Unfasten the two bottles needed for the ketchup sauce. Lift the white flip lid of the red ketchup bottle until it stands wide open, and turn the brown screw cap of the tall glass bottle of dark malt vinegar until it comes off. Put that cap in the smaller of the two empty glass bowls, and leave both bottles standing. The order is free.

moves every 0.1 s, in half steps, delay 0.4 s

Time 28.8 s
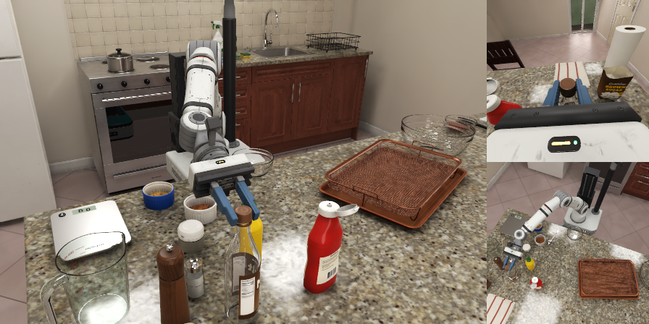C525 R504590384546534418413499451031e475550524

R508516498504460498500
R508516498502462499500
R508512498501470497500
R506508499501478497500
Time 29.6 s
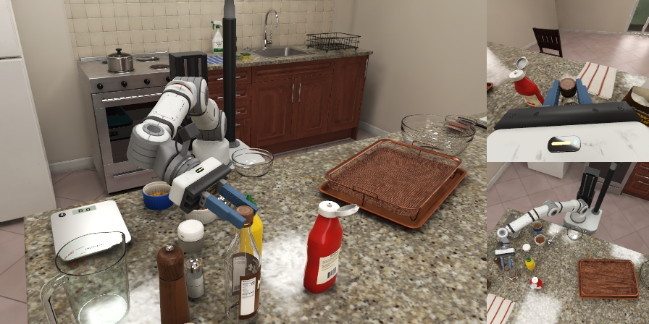C525 R505591385581535452449500414031e466573506

hold
hold
hold
hold
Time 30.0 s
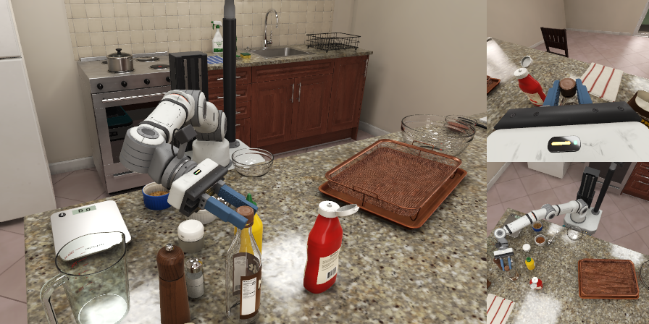C525 R506591385584535458455501411031e465579503

hold
R501498502
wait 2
R498498501
R498498501500500500515
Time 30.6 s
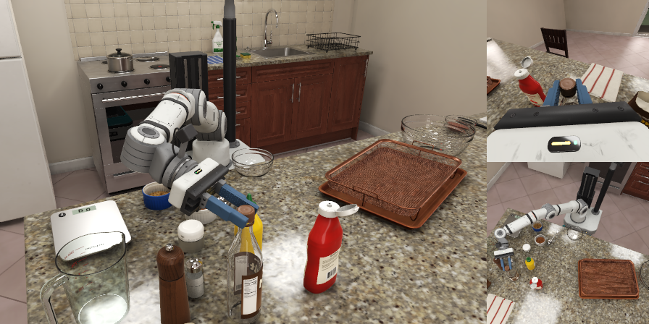C525 R506590386584534457455500411031e465578504

hold
hold
hold
hold
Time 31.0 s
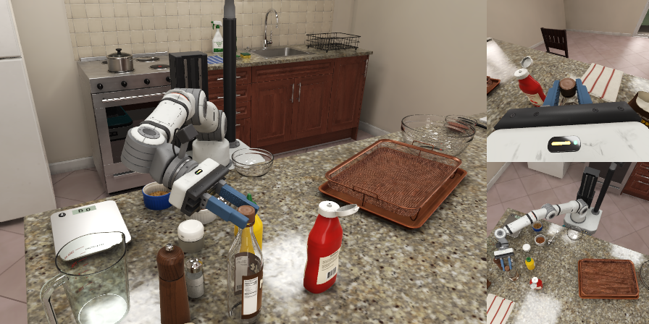C525 R506591386584534457455500411031e465578504

hold
hold
R496498502500508500500
R492498502500520500500
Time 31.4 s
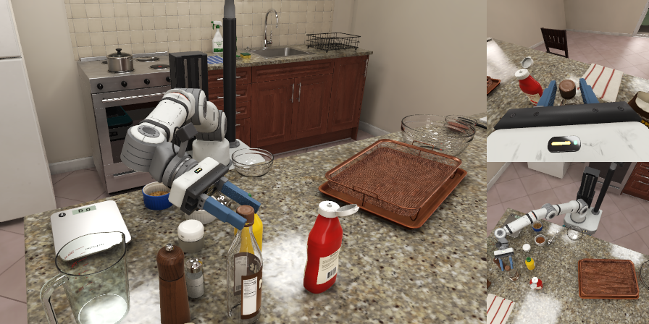C525 R506590386584534457455500411046e465578504

R493494503500536500500
R496498502501548502500
R498502501501556502500
R496502500501558502500
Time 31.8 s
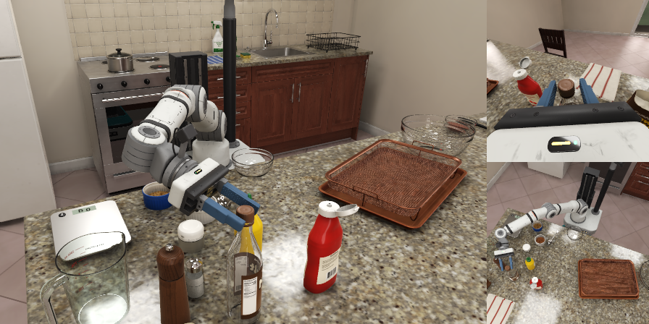C525 R506590385582534454451500413046e465576505

R493502499501558502500
R493502499501558502500
R496502500501560502500
R496502500500560500500
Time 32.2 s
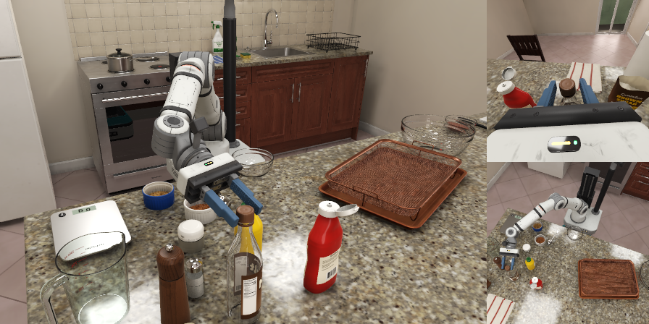C525 R505590385561534428424500435046e470556518

R496500500500558500500
R494500501500558500500
R496498500500558500500
R497500499500558500500
